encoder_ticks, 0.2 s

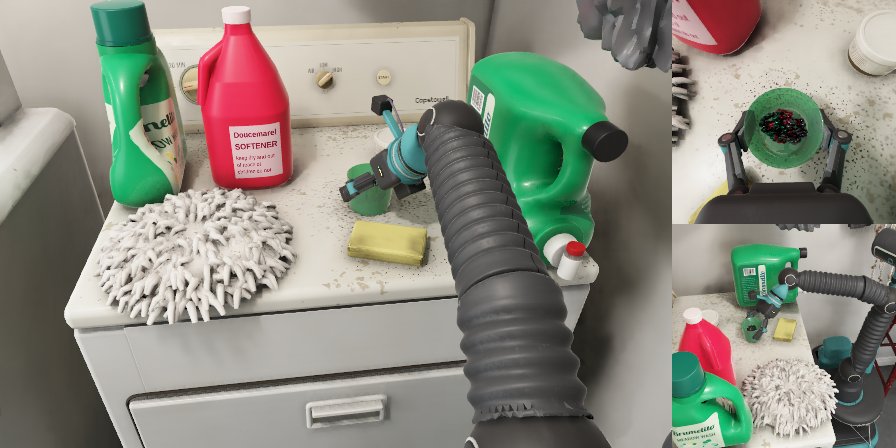R joints 96 -14 95 26 60 -37, 98 -459 31, 31 -65 -69, -90 -43 0, 72. Torso joints 135. Camera 238 233 446, -10 -81 -57, -99 13 0
3142,1886,3132,2341,2730,1629,72,135

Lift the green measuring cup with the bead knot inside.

3140,1889,3110,2336,2747,1641,62,135
